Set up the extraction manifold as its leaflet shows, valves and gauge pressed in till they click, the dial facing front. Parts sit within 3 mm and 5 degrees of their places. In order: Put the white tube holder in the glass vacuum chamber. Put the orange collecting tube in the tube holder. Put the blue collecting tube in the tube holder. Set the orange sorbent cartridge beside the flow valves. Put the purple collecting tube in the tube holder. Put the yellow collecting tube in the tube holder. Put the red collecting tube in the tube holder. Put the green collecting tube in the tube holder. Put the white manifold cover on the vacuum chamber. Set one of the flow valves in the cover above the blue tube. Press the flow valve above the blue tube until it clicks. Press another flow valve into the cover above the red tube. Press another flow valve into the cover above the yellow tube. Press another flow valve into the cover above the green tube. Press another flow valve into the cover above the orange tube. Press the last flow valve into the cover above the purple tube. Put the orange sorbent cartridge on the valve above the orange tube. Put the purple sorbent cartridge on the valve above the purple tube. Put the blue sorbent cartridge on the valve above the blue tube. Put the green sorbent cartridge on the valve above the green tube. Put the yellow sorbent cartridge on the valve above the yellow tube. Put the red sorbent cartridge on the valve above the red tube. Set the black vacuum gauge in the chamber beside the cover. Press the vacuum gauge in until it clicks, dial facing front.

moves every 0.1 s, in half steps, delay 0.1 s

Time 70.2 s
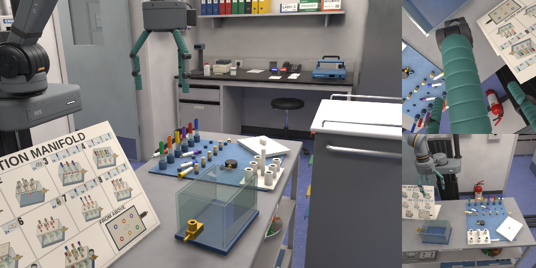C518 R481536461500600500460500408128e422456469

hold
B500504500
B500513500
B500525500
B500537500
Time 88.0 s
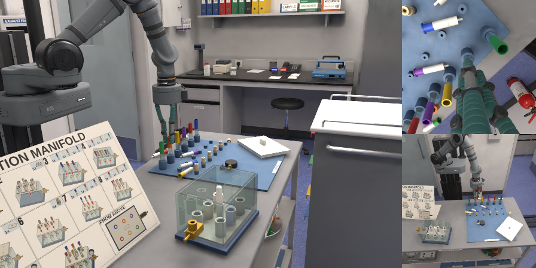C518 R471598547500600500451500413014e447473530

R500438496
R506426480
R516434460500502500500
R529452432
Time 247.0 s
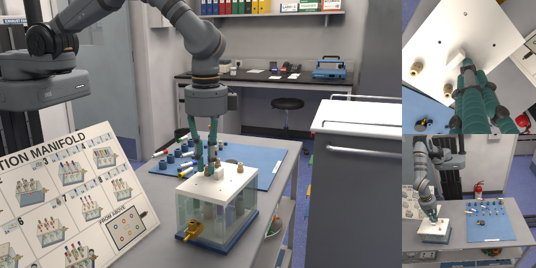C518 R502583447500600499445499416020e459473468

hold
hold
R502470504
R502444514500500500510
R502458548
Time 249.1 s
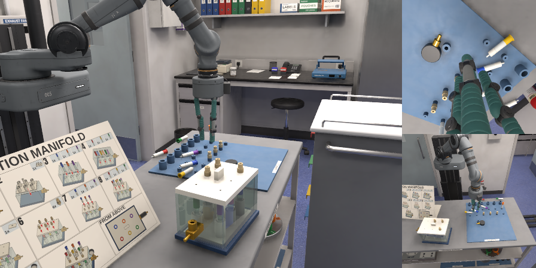C518 R506590530500600499445499416030e469472522

R503552580
R504560552
R502558524
R502536506
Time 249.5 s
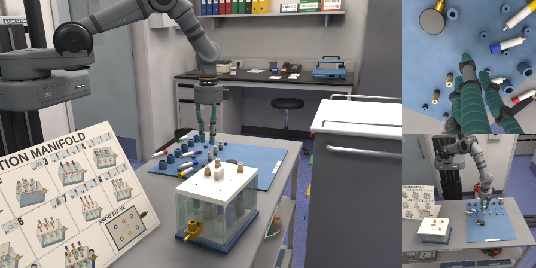C518 R507601547499600499445499416030e472481535

hold
hold
hold
R500514500
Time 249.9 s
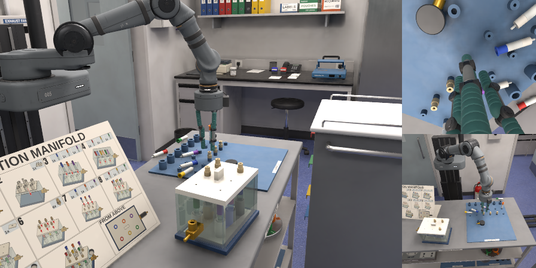C518 R507605548500600500445500416030e473485536

R500528500
R500530500
R500524500
R500514500
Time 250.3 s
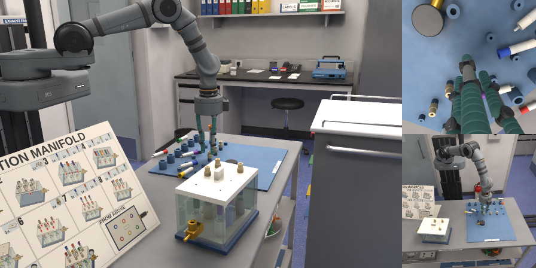C518 R507610548500600500445500416030e474488537

hold
hold
R500500500500500500470
hold
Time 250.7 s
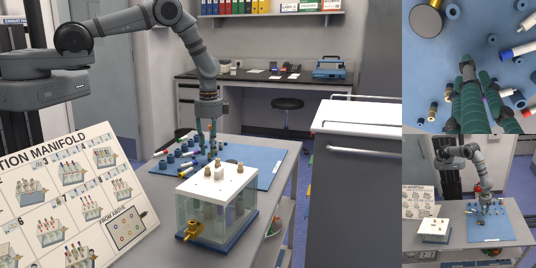C518 R507612548500600500445500416030e474490537

hold
hold
hold
hold
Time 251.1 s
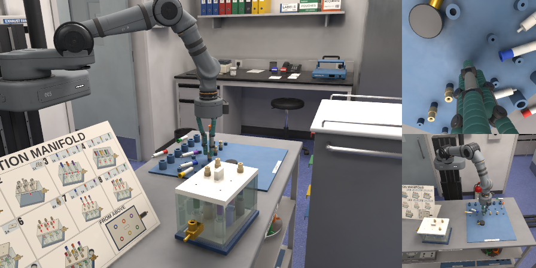C518 R507612548500600500445500416012e474490537

hold
hold
hold
hold
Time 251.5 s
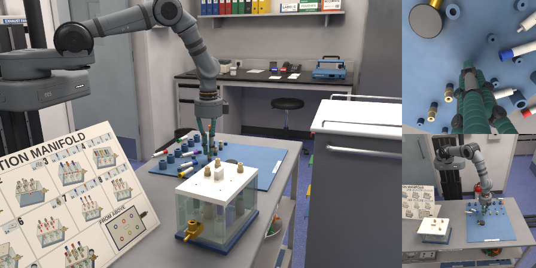C518 R507612548500600500445500416011e474490537

R500470496
R498442486
R494438456
R491452428
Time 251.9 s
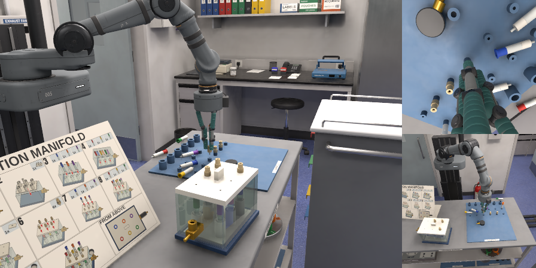C518 R507604546501600500445500416011e473484535

R491466408
R491472402
R491474402
R491474402
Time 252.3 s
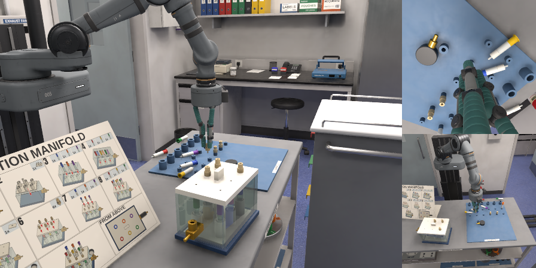C518 R505596526500600500445500416011e470475521

R491474402
R491474400
R489474400
R489474402
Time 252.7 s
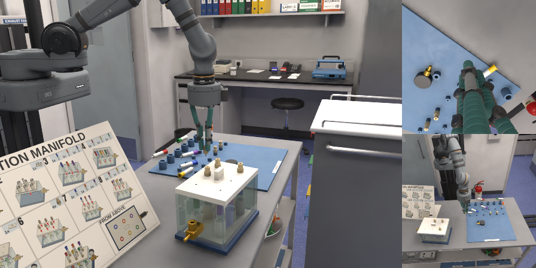C518 R502590504500600500445500416011e467469506

R491474402
R491474402
R491474402
R491474402
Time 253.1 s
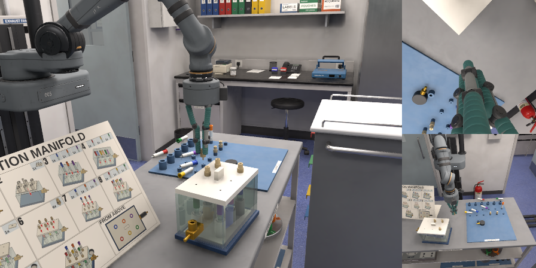C518 R500584482500600500445500416011e463466490

R491474402
R491474402
R491474402
R491474400
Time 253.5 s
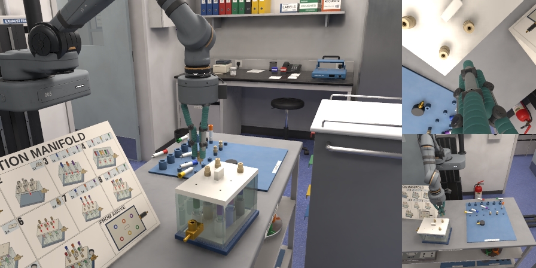C518 R498578461500600500445500416011e457465477

R491474400
R491480406
R493500428
R496522452
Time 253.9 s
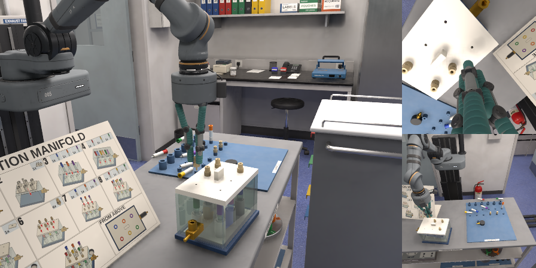C518 R496574440500600500445500416011e453466465

R500520476
hold
hold
hold
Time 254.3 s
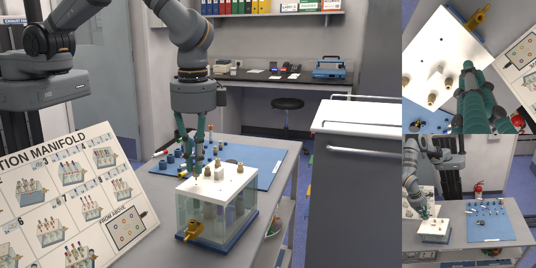C518 R495577435500600500445500416011e453470460

hold
hold
R500506502
R500512502
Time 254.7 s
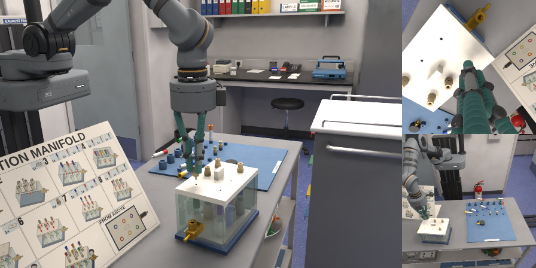C518 R495577435500600500445500416011e453470460

R500518502
R502520500502498500500
R502520500
R500518498500500500500
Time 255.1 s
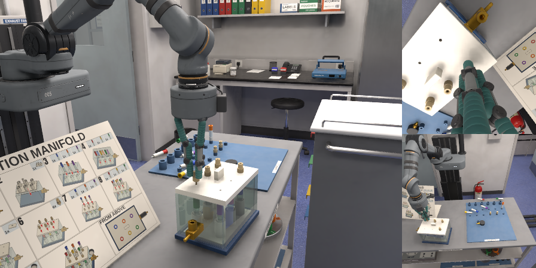C518 R495581436500600501446500416011e454472460

R500518500
R500518500
R500524500
R500530500
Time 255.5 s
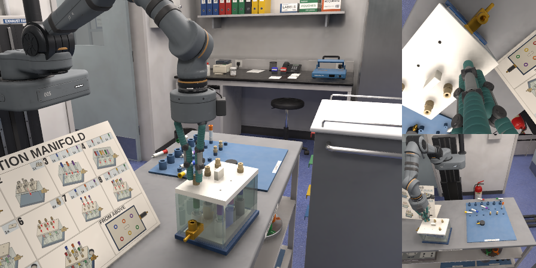C518 R495582436501600500446500416011e455473459

R500532500
R500528500
R500516500
R500504500
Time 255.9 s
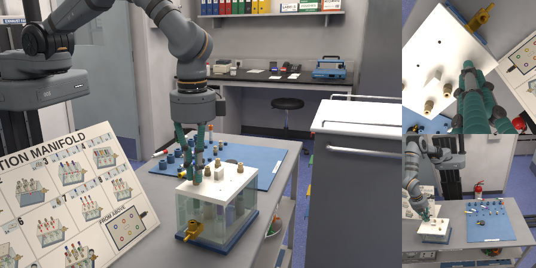C518 R495583436501600500446500416011e455474459

R500500500
hold
hold
R500500500500500500510
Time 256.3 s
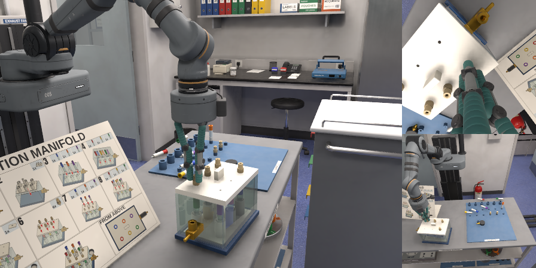C518 R495583436500600500446500416011e455473459

R500500500500500500509
hold
hold
hold
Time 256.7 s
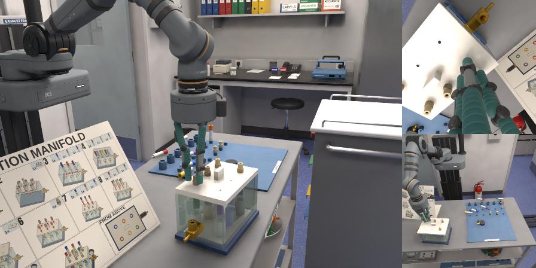C518 R495583436500600500446500416020e455473460

hold
R502470504
R502444514500500500510
R506458548
R509490582500498500500
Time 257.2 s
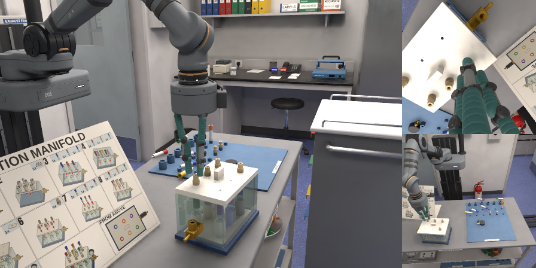C518 R496576437500600500446500416021e453469461

R515512598500496502500
R515520600500496502500
R515522600500496500500
R513522600500496500500
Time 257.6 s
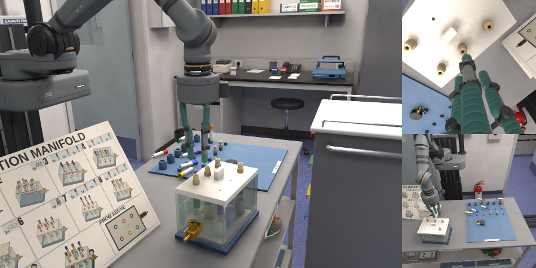C518 R498577456500600500448500415030e456465473

R511522602502496500500e520506554
R513522602502496500500
R513522598500496500500
R513522602500496500500
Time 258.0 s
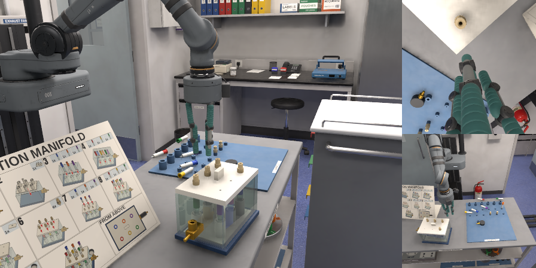C518 R501582478500600500450500413030e461466486

R513522602500496500500
R513522602502494500500
R515522600502494500500
R515522598500494498500
